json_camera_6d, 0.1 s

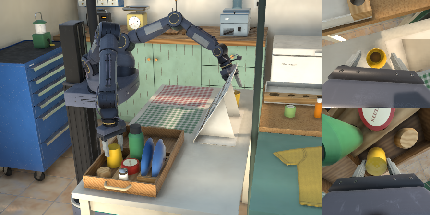R -195 178 1603, 6 93 37, -72 30 -63, 59. L 413 -110 2137, 41 91 7, -59 33 -74, 88. Base. Camera 844, -4 -92 -38
{"right": {"position": [-0.195, 0.178, 1.603], "rotation": [0.691, 0.224, -0.687, -0.720, 0.296, -0.627], "gripper": 0.059}, "left": {"position": [0.413, -0.110, 2.137], "rotation": [0.692, -0.261, -0.673, -0.593, 0.327, -0.736], "gripper": 0.088}, "base": [0.000, 0.000, 0.000]}

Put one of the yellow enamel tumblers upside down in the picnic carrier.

{"right": {"position": [-0.195, 0.179, 1.603], "rotation": [0.691, 0.225, -0.687, -0.721, 0.293, -0.628], "gripper": 0.076}, "left": {"position": [0.413, -0.110, 2.137], "rotation": [0.692, -0.261, -0.673, -0.593, 0.327, -0.736], "gripper": 0.088}, "base": [0.000, 0.000, 0.000]}
